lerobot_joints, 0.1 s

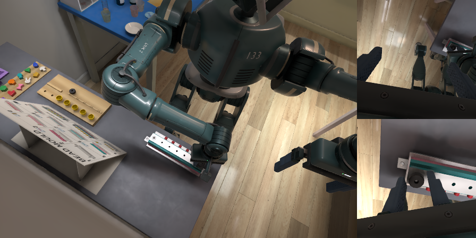R joints 93 6 -104 99 -89 76 76, 366 51 70, 0 0 -100, 30 -96 0, 35. L joints 128 49 -98 97 118 -108 51, 416 242 359, 0 1 -100, 0 -100 -1, 110. Torso joints 361. Base. Camera 635 -37 773, -50 -6 -86, -34 93 13
{"right_j1.pos": 93.5, "right_j2.pos": 5.6, "right_j3.pos": -103.9, "right_j4.pos": 99.0, "right_j5.pos": -88.7, "right_j6.pos": 76.3, "right_j7.pos": 75.5, "right_grip.pos": 32, "left_j1.pos": 128.1, "left_j2.pos": 48.9, "left_j3.pos": -97.8, "left_j4.pos": 97.3, "left_j5.pos": 117.7, "left_j6.pos": -107.6, "left_j7.pos": 51.0, "left_grip.pos": 100, "t1.pos": 360.6, "forward.pos": 0.0, "left.pos": 0.0, "turn_left.pos": 0.0}

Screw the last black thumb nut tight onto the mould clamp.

{"right_j1.pos": 94.7, "right_j2.pos": 6.7, "right_j3.pos": -102.9, "right_j4.pos": 100.3, "right_j5.pos": -87.6, "right_j6.pos": 77.3, "right_j7.pos": 75.6, "right_grip.pos": 32, "left_j1.pos": 128.1, "left_j2.pos": 48.9, "left_j3.pos": -97.8, "left_j4.pos": 97.4, "left_j5.pos": 117.7, "left_j6.pos": -107.6, "left_j7.pos": 51.0, "left_grip.pos": 100, "t1.pos": 360.7, "forward.pos": 0.0, "left.pos": 0.0, "turn_left.pos": 0.0}
